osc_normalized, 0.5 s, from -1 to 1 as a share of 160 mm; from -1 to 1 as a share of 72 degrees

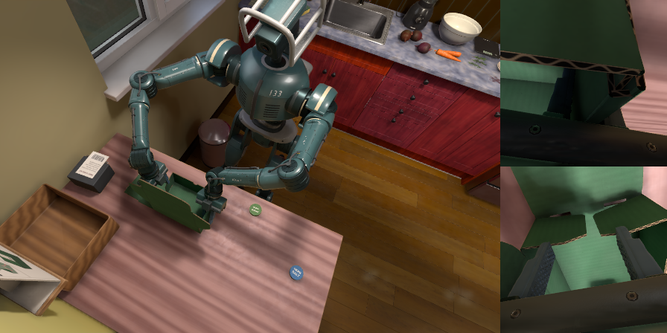R 540 -173 83, -2 12 -99, -99 -10 1, 67. L 527 43 26, 50 13 -86, -9 99 10, 20. Base. Camera 798 298 1047, -49 -20 -85, -52 85 9

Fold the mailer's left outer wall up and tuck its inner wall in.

[0.000, -0.004, -0.002, 0.000, 0.000, 0.000, -0.28, -0.005, 0.006, -0.049, -0.001, -0.004, -0.005, 0.75, 0.000, 0.000, 0.000]
